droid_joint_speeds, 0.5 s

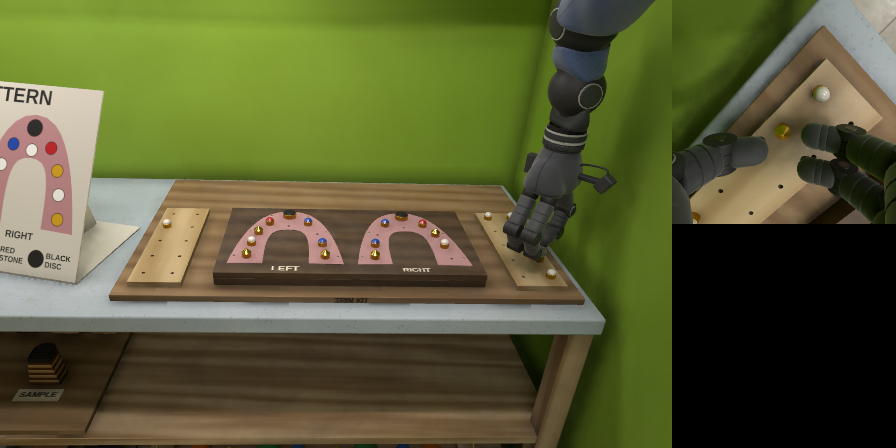R joints 83 41 -122 68 -53 7 -33, 854 -468 44, 1 0 -100, -90 43 0, 24, tips 0 -24 159, 15 23 161, -15 22 160. Torso joints 941. Base. Camera 10 -442 484, 82 33 -47, 39 -92 4

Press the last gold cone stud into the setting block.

[-0.04, -0.02, 0.00, -0.04, 0.03, 0.00, -0.01, 0.95, 0.000, 0.010, -0.001, 0.000, -0.016, -0.001, 0.000, -0.015, 0.000, 0.000, 0.000, 0.000, 0.000]
